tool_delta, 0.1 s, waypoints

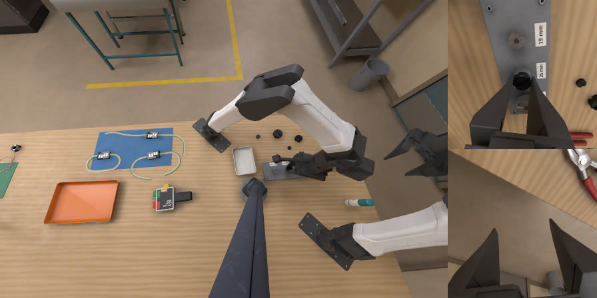R 602 501 133, -4 100 0, -69 -3 72, 75. L 259 580 143, 0 100 0, 24 0 97, 26. Camera 619, 0 93 36, 100 0 0

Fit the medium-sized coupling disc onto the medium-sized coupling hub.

R500500500 L500500499500500501520
